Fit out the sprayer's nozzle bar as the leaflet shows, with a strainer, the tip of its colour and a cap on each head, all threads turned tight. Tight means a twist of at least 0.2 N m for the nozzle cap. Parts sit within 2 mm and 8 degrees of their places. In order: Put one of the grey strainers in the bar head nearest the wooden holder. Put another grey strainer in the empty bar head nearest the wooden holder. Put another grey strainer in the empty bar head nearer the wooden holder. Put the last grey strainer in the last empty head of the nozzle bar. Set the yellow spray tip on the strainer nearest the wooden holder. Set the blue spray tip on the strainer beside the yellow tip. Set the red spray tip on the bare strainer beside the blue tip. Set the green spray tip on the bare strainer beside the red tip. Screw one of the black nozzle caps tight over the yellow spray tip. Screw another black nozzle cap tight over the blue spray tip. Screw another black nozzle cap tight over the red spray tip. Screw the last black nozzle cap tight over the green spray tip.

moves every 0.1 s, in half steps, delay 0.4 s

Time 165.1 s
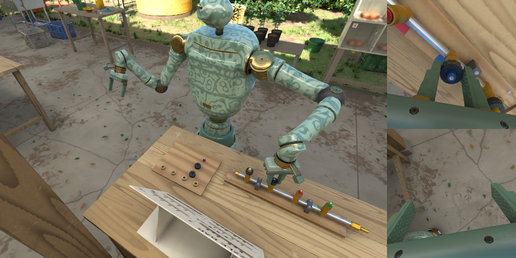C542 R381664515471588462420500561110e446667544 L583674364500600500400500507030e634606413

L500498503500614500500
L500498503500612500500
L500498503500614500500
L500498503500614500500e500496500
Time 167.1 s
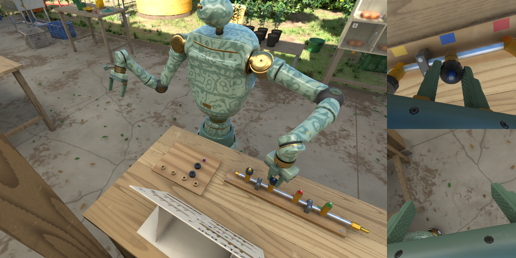C542 R381664515471588462420500561110e447667543 L583674364500600500547500412030e634608414

hold
hold
L500500500
L500500500500474500500
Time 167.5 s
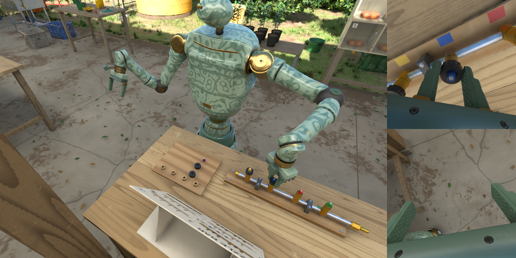C542 R381664515471588462420500561110e447667543 L583674364500600500537500407030e634608414

L500500500500430500500
L500500500500400500500
L500500500500390500500e500490497
L501498501500388500500
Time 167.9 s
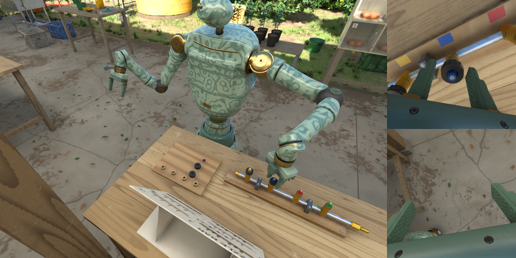C542 R381664515471588462420500561110e447667543 L583674364500600500538500408044e634608414

L500496500500386500500
L501500501500388500500
L500500500500388500500
L500500500500388500500
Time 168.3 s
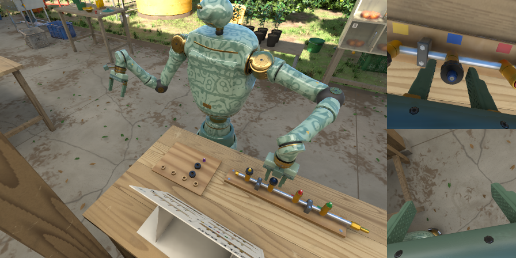C542 R381664515471588462420500561110e447668544 L583674364500600500590500457044e634607413

L499498501500388500500
L500498503500388500500
L501498501500388500500
L500500500500388500500
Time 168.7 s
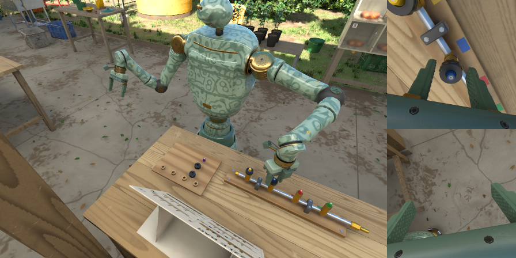C542 R381664515471588462420500561110e446668544 L583674364500600500593500538044e634606413

L500500500500388500500
L500500500501388501500
L500498500501388501500
L501498501500388500500
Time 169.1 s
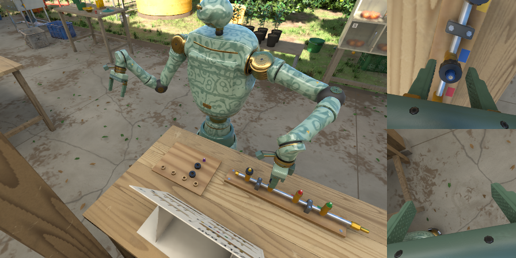C542 R381664515471588462420500561110e446668544 L583674364500600500534500594044e634606413

L501500501500390500500
L500500500500388500500
L500498500500388500500
L500498500500388500500
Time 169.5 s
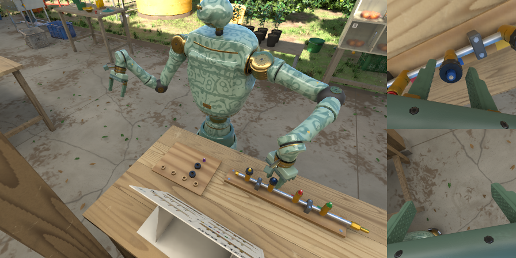C542 R381664515471588462420500561110e446668544 L583674364500600500453500588044e634606413

L500500500501388501500
L500500500501388501500
L499498501500388500500
L500498503500388500500
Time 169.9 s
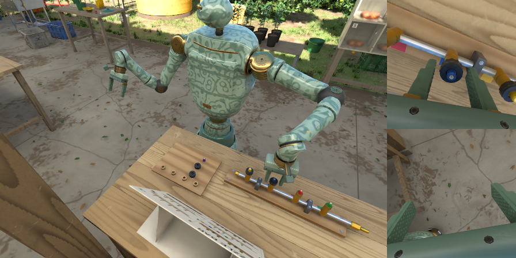C542 R381664515471588462420500561110e446668544 L583674364500600500403500525044e634606413

L501500501500388500500
L500500500500388500500
L500498500500388500500
L500498500500414500500
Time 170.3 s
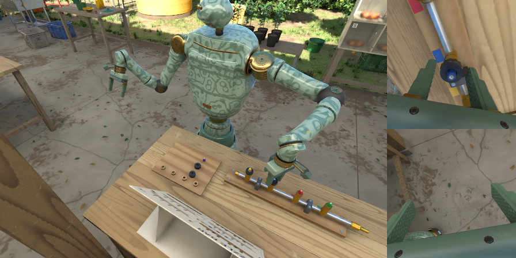C542 R381664515471588462420500561110e446668544 L583674364500600500417500445044e634606413

L501500501500458500500
L500500500500488500500
hold
hold
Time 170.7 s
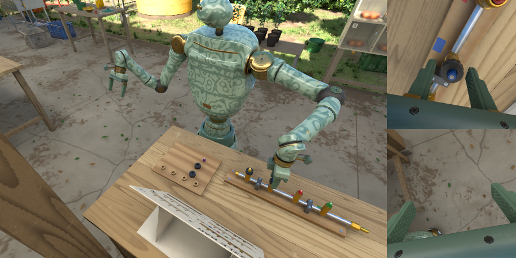C542 R381664515471588462420500561110e446668544 L583674364500600500483500401044e634606413

L501498501500502500481
hold
hold
hold
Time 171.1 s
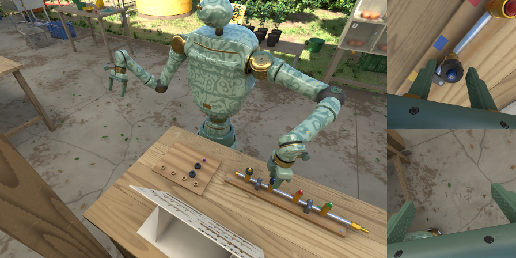C542 R381664515471588462420500561110e446668544 L583674364500600500494500400044e634606413

L500500503500524500500
L500500503500568500493
L500500503500602500504
L500500503500612500500e500494500
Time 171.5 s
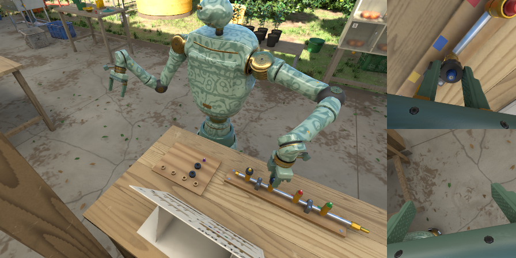C542 R381664515471588462420500561110e446668544 L583674364500600500493500400031e634606413

L500500503500614500500
L500500503500614500500
L500500503500614500500
L500500503500614500500
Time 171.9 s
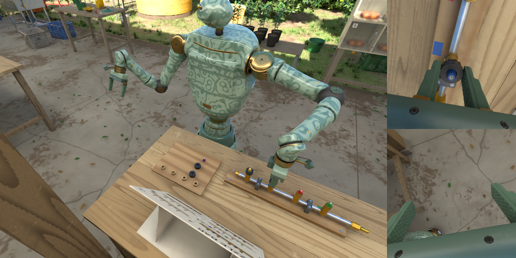C542 R381664515471588462420500561110e446668544 L583674364500600500444500417031e634606413

L500500503500614500500
L500500503500614500500
L500498503500614500500
L500498503500614500500
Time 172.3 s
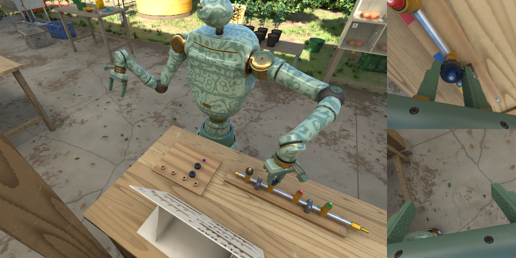C542 R381664515471588462420500561110e447667543 L583674364500600500401500486031e634606413

L500498503500614500500
L500498503500614500500
L500498503500614500500
L500498503500614500500
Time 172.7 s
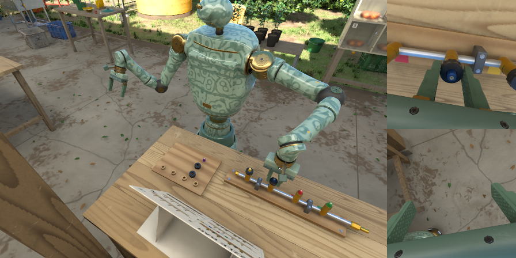C542 R381664515471588462420500561110e447667543 L583674364500600500424500565031e634606414

L500498503500614500500
L500498503500614500500
L500498503499614499500
L500498503500614500500
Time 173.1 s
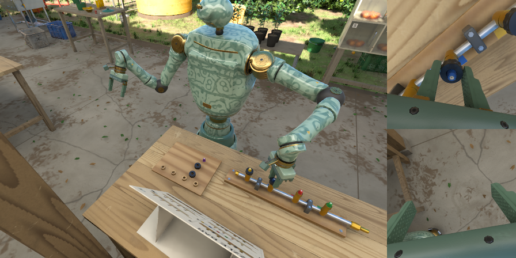C542 R381664515471588462420500561110e447667543 L583674364500600500497500600031e634607414

L500498503500612500500e499496499
L500498503500612500500
L500498503500614500500
L500498503500614500500
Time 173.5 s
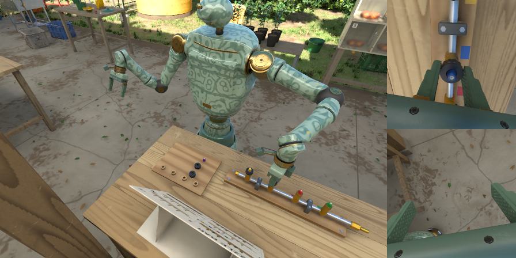C542 R381664515471588462420500561110e447667543 L583674364501600500572499569031e634607413

L500498503500614500500
L500498503500614500500
L500498503500614500500
L500498503500614500500
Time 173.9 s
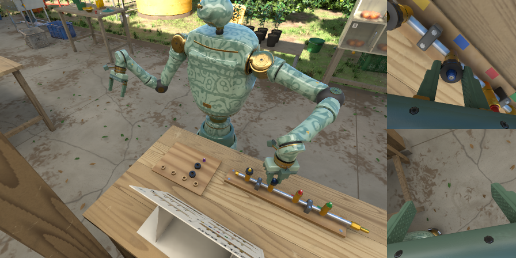C542 R381664515471588462420500561110e447667543 L583674364501600500600499493031e634607413

L500498503500590500500
L500498503500544500500
L500498503500512500500
hold
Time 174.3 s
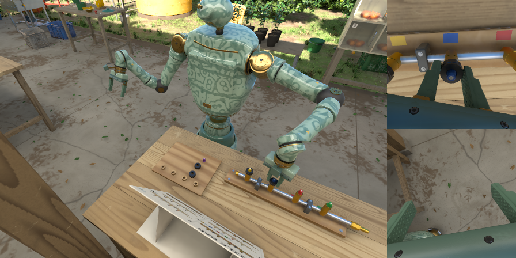C542 R381664515471588462420500561110e447667543 L583674364500600500553500415031e634607414

hold
L500498503500500500513
hold
hold
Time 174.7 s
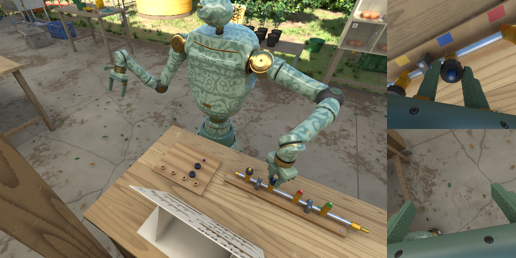C542 R381664515471588462420500561110e447667543 L583674364500600500536500407031e634607414

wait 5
L500498500500476500500
L500498500500432500500
L500498500500400500500
L500500500500388500500
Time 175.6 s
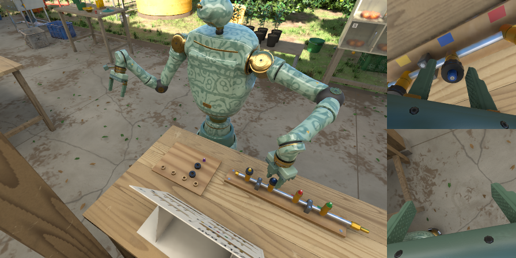C542 R381664515471588462420500561110e447667543 L583674364500600500536500407044e634607414

L500500500500388500500
L500498500500388500500
L501498501500388500500
L501500501500388500500
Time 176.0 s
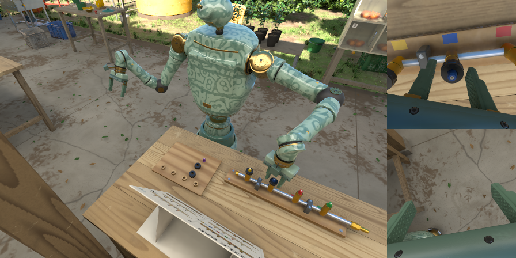C542 R381664515471588462420500561110e447667543 L583674364500600500572500430044e634607414

L500500500500388500500
L500498500500386500500
L501498501500388500500
L501500501500388500500
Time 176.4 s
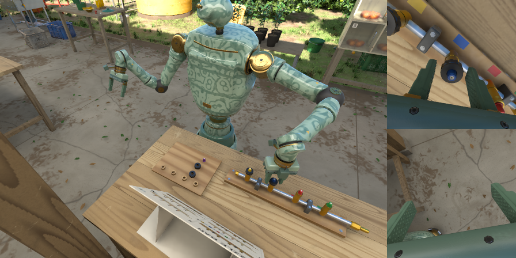C542 R381664515471588462420500561110e447667543 L583674364500600500600500507044e634607414

L500500500500388500500e500490497
L500500500500388500500
L500498500501388501500
L500498503501388501500
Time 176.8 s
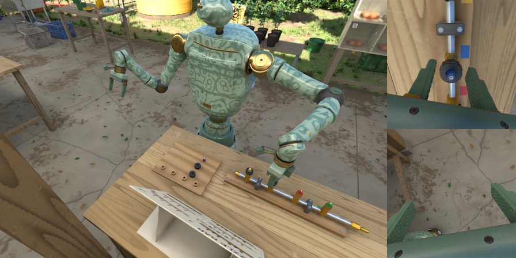C542 R381664515471588462420500561110e447667543 L583674364500600500553500585044e634607414

L500498500500388500500
L500498500500388500500
L500500500500388500500
L500500500500388500500
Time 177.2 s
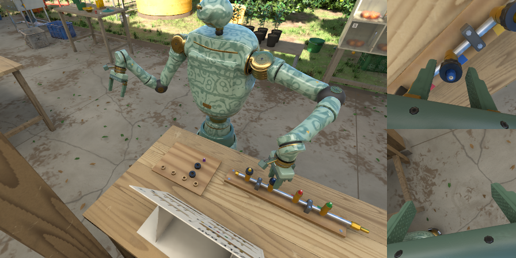C542 R381664515471588462420500561110e446668544 L583674364500600500483500599044e634606413

L500500500501388501500
L499498501501388501500
L501498501500388500500
L501498501500388500500
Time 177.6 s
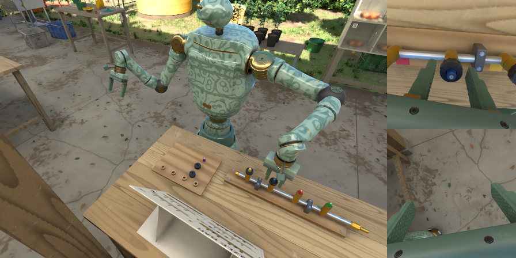C542 R381664515471588462420500561110e446668544 L583674364500600500415500553044e634606413

L500500500500388500500
L500500500500388500500
L500500500500388500500
L501498501500388500500
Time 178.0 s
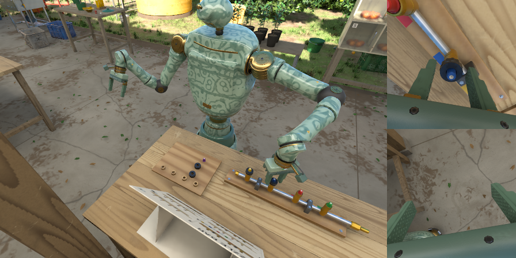C542 R381664515471588462420500561110e446668544 L583674364500600500404500473044e634606413

L501498501500412500500
L500500500500456500500
hold
hold
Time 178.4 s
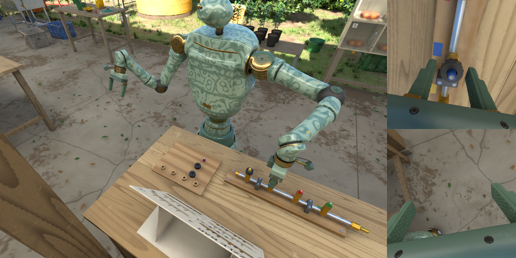C542 R381664515471588462420500561110e446668544 L583674364500600500456500410044e634606413

hold
L500498503500500500469
hold
hold
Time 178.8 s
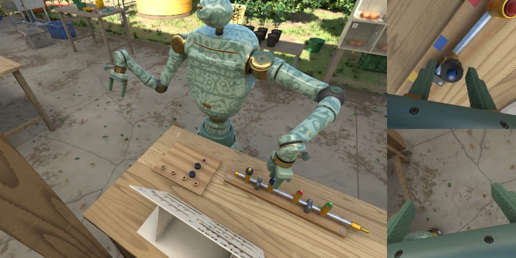C542 R381664515471588462420500561110e446668544 L583674364500600500494500400044e634606413

hold
L500498503500524500500
L500498503500564500500
L500498503500592500500
L500498503500602500500
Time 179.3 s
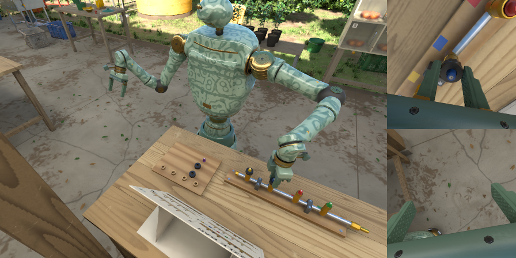C542 R381664515471588462420500561110e446668544 L583674364500600500494500400031e634606413

L500498503500604500500
L500498503500604500500
L500498503500604500500
L500498503500604500500
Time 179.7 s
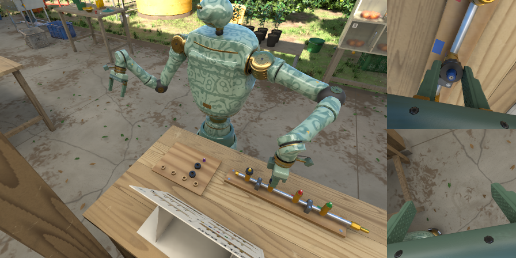C542 R381664515471588462420500561110e446668544 L583674364500600500456500410031e634606413

L500498503500604500500
L500498503500604500500
L500498503500604500500
L500498503500604500500
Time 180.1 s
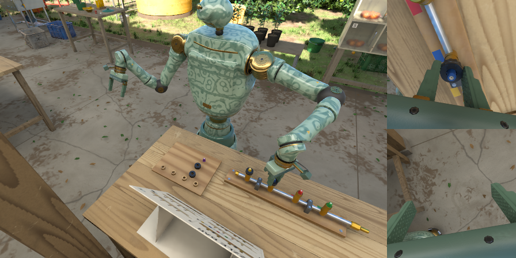C542 R381664515471588462420500561110e446668544 L583674364500600500403500474031e634606414

L500498503500604500500
L500498503500604500500e499496499
L500498503500604500500
L500498503500604500500
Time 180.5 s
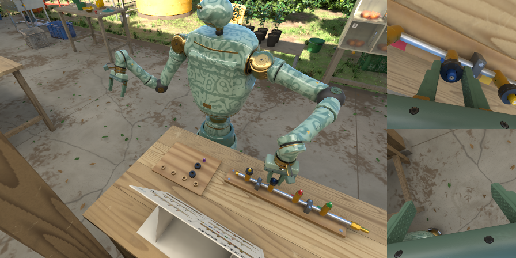C542 R381664515471588462420500561110e446668544 L583674364500600500408500539031e634607414

L499498501500598500500
L499498501500588500500
L500498503500574500500
L500498503500558500500
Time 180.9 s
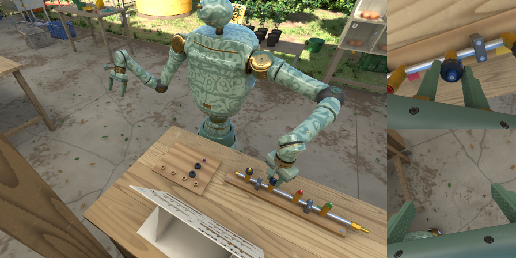C542 R381664515471588462420500561110e447667543 L583674364500600500460500592031e634606413

L500498503500542500500
L500498503500530500500
L500498503500522500500
L500498503500518500500
